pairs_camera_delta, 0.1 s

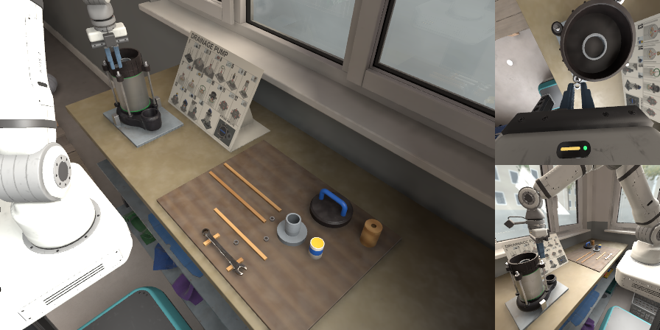R -432 -330 1153, 1 73 69, 89 -31 33, 12. Base. Camera 809, -1 -73 -68

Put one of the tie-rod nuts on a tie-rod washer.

position x=+0 y=+11 z=+10 grip=-4 | base forward=+0 left=+0 turn_left=+0.0
